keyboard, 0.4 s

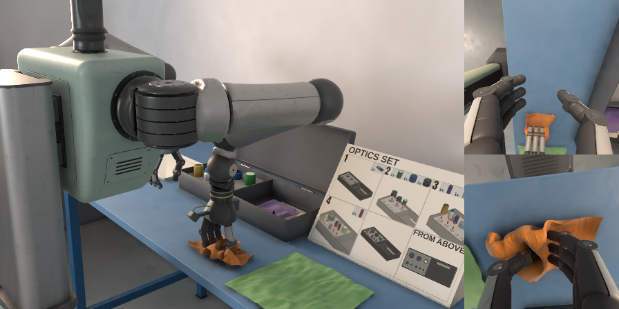R -19 630 1154, -1 100 1, -63 -1 78, 12, tips 0 -13 142, 23 17 145, 0 17 145, -23 16 145. L -190 511 1362, 0 100 -1, 76 1 65, 52, tips 0 36 145, 23 -34 147, 0 -34 147, -23 -34 147. Base. Camera 647, 1 30 95, 100 -2 0

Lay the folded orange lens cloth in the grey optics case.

R> d3 r1 s3 x10 thumb 0 3 -1 index 0 -4 -1 middle 0 -4 -1 ring 0 -4 -1
